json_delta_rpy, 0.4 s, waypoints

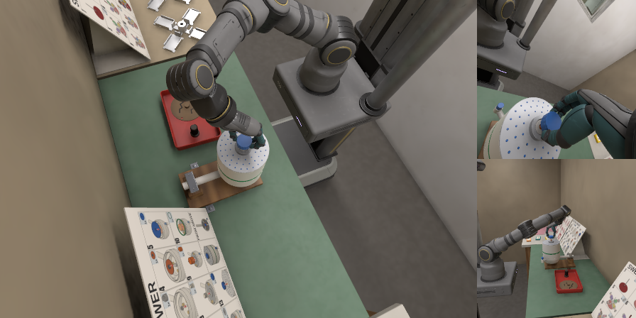R 428 205 233, 0 1 -100, -80 60 0, 27, tips 13 19 104, 20 58 106, 5 59 105. Base. Camera 575 450 804, -19 -33 -92, -93 37 5

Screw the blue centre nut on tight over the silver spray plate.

{"arm": {"position": {"x": -0.4, "y": -1.0, "z": -6.6}, "rotation": {"roll": -0.5, "pitch": 0.3, "yaw": 0.3}, "grip": 0.15, "thumb": {"thumb_x": 2.1, "thumb_y": 19.7, "thumb_z": -5.8}, "index": {"index_x": -1.5, "index_y": -11.5, "index_z": -3.0}, "middle": {"middle_x": -0.1, "middle_y": -10.4, "middle_z": -3.4}}, "base": {"forward": 0.1, "left": 0.2, "turn_left": 0.0}}
